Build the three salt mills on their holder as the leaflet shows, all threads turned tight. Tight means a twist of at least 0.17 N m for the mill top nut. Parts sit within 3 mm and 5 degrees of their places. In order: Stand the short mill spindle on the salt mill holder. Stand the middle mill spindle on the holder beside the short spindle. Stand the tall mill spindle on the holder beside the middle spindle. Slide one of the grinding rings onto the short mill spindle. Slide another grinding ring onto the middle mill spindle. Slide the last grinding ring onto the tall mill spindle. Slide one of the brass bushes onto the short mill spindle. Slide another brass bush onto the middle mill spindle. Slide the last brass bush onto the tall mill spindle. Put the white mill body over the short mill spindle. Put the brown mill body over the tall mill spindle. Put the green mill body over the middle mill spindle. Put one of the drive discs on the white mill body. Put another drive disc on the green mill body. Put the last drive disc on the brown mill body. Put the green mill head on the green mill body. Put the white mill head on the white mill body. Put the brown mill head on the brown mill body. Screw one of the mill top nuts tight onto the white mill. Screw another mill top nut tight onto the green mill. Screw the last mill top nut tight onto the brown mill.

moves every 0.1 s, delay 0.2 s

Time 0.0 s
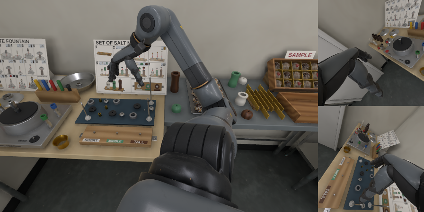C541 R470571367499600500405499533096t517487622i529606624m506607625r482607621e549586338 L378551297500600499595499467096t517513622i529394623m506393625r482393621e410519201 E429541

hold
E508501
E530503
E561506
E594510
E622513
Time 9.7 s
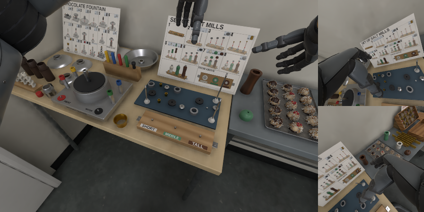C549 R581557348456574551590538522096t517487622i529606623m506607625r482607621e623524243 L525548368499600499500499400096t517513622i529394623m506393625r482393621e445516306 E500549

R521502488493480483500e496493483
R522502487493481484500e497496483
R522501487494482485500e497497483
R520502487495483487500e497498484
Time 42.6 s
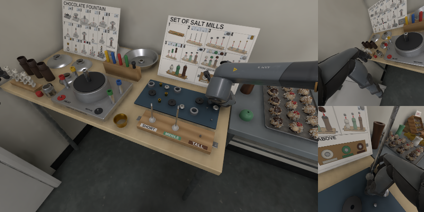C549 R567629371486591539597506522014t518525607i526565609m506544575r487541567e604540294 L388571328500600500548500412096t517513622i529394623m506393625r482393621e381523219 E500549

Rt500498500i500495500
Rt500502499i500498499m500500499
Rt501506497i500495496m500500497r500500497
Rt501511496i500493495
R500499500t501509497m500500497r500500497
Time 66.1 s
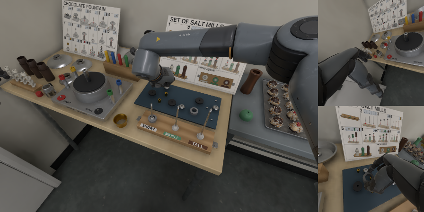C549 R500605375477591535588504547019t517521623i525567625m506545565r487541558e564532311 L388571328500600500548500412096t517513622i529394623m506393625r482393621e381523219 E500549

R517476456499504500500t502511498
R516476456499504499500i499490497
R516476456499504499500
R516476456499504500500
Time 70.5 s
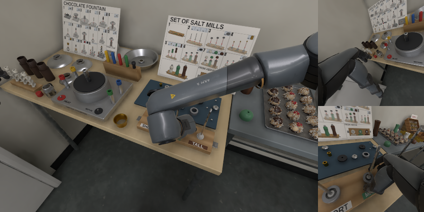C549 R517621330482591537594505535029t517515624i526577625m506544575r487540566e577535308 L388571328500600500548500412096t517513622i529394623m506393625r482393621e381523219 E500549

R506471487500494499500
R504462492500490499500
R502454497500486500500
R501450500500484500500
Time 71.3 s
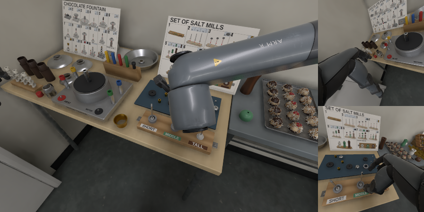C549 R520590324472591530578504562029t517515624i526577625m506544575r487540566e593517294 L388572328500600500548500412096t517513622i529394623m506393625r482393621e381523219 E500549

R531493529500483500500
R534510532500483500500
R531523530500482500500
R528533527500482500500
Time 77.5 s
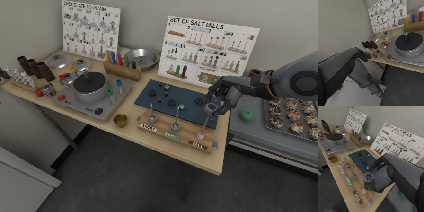C549 R540584323460591491487504599019t518522624i525569624m506544567r487542560e624526240 L388571328500600500548500412096t517513622i529394623m506393625r482393621e381523219 E500549

R500546499t501506499i500494499m500500499
R500546500t501507499i499493499m500500498r500500499
R501543500t501508498i499492498r500501498e498504523
R501535499500500500500t501509498i499491498m500500498
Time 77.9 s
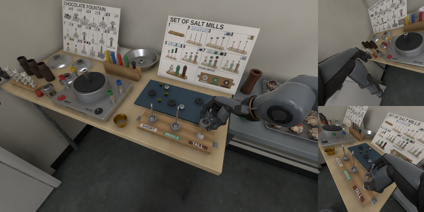C549 R540604323460591491486504599019t518522624i525569625m506545567r487542560e624528246 L388571328500600500548500412096t517513622i529394623m506393625r482393621e381523219 E500549

R500526500t501510498m500500498r500501498
R500521499i499491498
R501516500
R500509500t502508499i499492498
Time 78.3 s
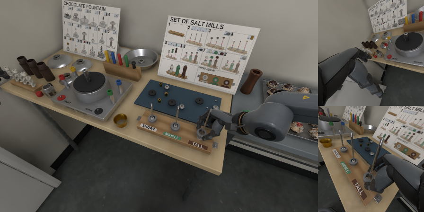C549 R540618323460591491486504599018t517522624i525568625m506545564r486543557e624530255 L388571328500600500548500412096t517513622i529394623m506393625r482393621e381523219 E500549

R500503499t502505499i500495499
Ri500496499m500500501r500499501
Ri499495499
Rt501507499i499493498
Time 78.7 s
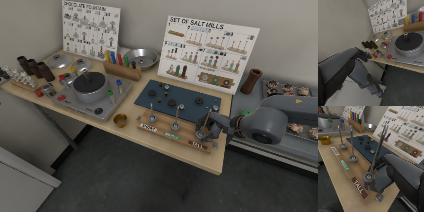C549 R540621323460591491487503599018t517522623i525569625m506545564r486543557e623531258 L388571328500600500548500412096t517513622i529394623m506393625r482393621e381523219 E500549

Rt501505500i500494499
Rt500502500i500498500
Rt500499500i500501500
Rt500499500i500502500
R500500500t500498500i500502500
Rt500497500i500502500
Rt500494500i500505500m500500501r500500501
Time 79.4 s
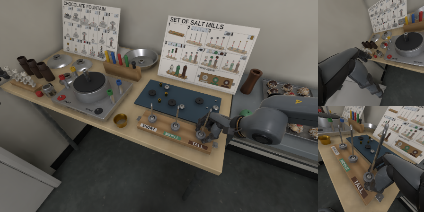C549 R540622323460591491487504599021t517521624i526571625m506545565r487542558e623531258 L388571328500600500548500412096t517513622i529394623m506393625r482393621e381523219 E500549

Rt500496500i501505500m500499505r500499504
Rt500497500m500500506r500499505
Ri500502500m500500506r500499506
Rm500500505r500499505
hold
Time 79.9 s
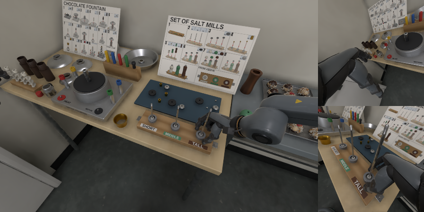C549 R540622323460591491487504599028t517516624i526576625m506544569r487541561e623531258 L388571328500600500548500412096t517513622i529394623m506393625r482393621e381523219 E500549

Rm500500502r500500502
Rm500500501
R501498500m500500501
R509493501
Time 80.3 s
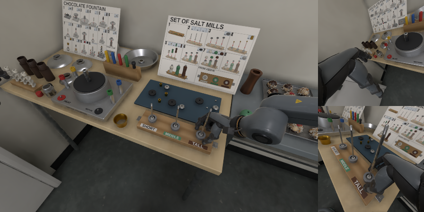C549 R540621323460591491487504599028t517516624i526577625m506544574r487540566e623531258 L388571328500600500548500412096t517513622i529394623m506393625r482393621e381523219 E500549

R516485502
R517474502500503500500
R513465501500506500500
R506457500500509501500
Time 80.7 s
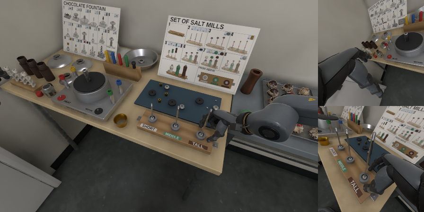C549 R545617323460591491487504599028t517516624i526577625m506544575r487540567e624530253 L388571328500600500548500412096t517513622i529394623m506393625r482393621e381523219 E500549

R501450500499512501500
R500447500499513500500
R499448502499513500500
R494452510499515501500
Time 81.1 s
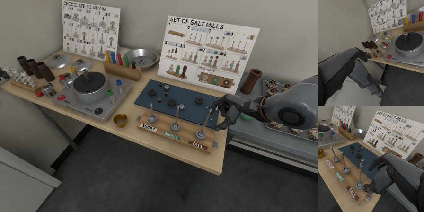C549 R547597324459591497502504600029t517516624i526577625m506544575r487540567e624527239 L388571328500600500548500412096t517513622i529394623m506393625r482393621e381523219 E500549

R488458520499516501500
R482474533499515500500
R476492542499514500500e488485564
R475508544499514500500
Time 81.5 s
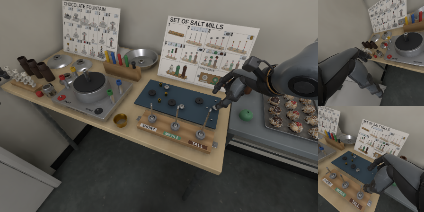C548 R544577330458591506525505597029t517516624i526577625m506544575r487540567e624525240 L388571328500600500548500412096t517513622i529394623m506393625r482393621e381523219 E500549

R477519542500514500500
R479530537500514500500
R481537533500514500500
R482541531500513500500
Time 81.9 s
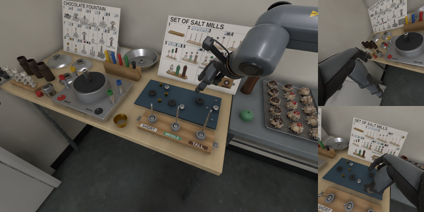C549 R534582348460591512544507589029t517516624i526577625m506544575r487540567e617520267 L388571328500600500548500412096t517513622i529394623m506393625r482393621e381523219 E500549

R483542530500513500500
R483542530500513500500
R483542530500513500500e465518537
R483541529500512500500e461520534
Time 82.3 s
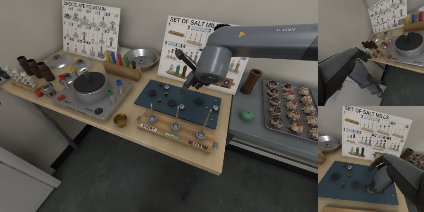C549 R526599362463591519561509579029t517516624i526577625m506544575r487540567e604524289 L388571328500600500548500412096t517513622i529394623m506393625r482393621e381523219 E500549

R482539527501511500500
R483534521501507500500
R484525515500503500500
R491514507
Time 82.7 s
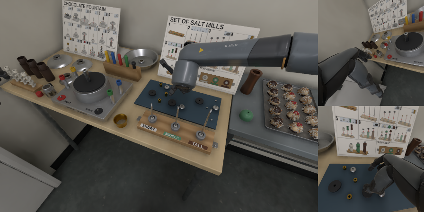C549 R518615374466591525574509567029t517516624i526577625m506544575r487540567e588533303 L388571328500600500548500412096t517513622i529394623m506393625r482393621e381523219 E500549

hold
hold
hold
R493504504t500503500i500497500
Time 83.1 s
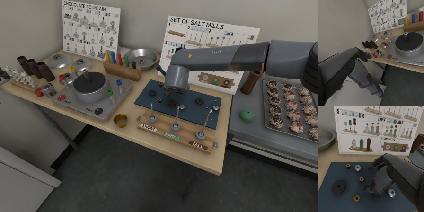C549 R514620377466591525575509566029t517516624i526577625m506544575r487540567e581538307 L388571328500600500548500412096t517513622i529394623m506393625r482393621e381523219 E500549

R487509508t499509500i499492500
R488512507t500502500i500497500
R494511504t500505499i500496499m500500499r500500499
R498507501t500501500i500498500m500500501r500500501
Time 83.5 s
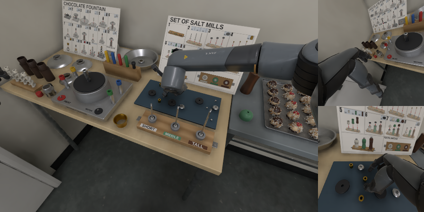C549 R511622379466591525575509566021t517520624i526572625m506544575r487540567e578540309 L388571328500600500548500412096t517513622i529394623m506393625r482393621e381523219 E500549

Rt500504500i500496500m500500501r500500501
Rt500503500
Rt500504500i500496500
Rt500499500i500501500m500500499r500500499
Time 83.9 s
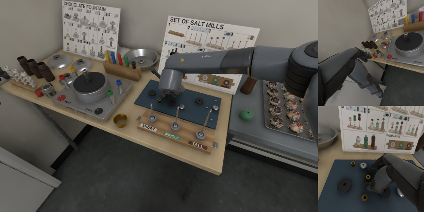C549 R510625380466591525575509566017t517523623i526569625m506544575r487540567e576542310 L388571328500600500548500412096t517513622i529394623m506393625r482393621e381523219 E500549

Rt500504499i500496499
Rt500503500i500497500
Rt500504500
Rt500503501i500498501
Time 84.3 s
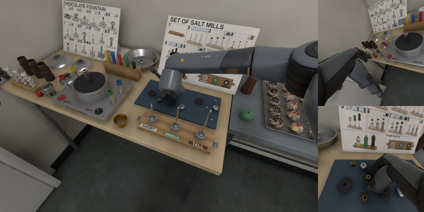C549 R510625380466591525575509566013t517526623i525566624m506544575r487540567e576542310 L388571328500600500548500412096t517513622i529394623m506393625r482393621e381523219 E500549

Rt500503500i500496500
Rt500504500i500495500
Rt500505500i500495500
Ri500495500
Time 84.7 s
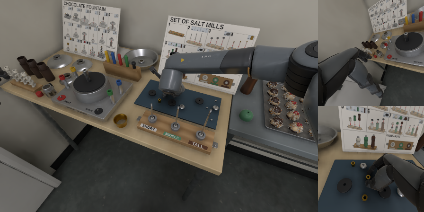C549 R510625380466591526575509566007t517530624i525562625m506544575r487540566e576542310 L388571328500600500548500412096t517513622i529394623m506393625r482393621e381523219 E500549

Rt500504500i500495500
Rt500501499i500498499
Rt501505498i500494497m500500499r500500499
Rt501509497i499491496m500500497r500500497
